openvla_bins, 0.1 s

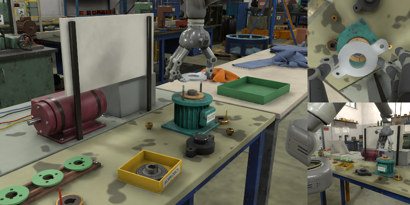R 151 -108 1229, -1 95 31, -97 6 -22, 90, tips 0 -60 176, 30 95 176, 0 54 178, -30 95 176. Camera 495, 1 -95 -31

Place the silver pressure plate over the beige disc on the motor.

128 128 128 128 128 128 126 128 128 128 128 128 128 128 128 128 128 128 128
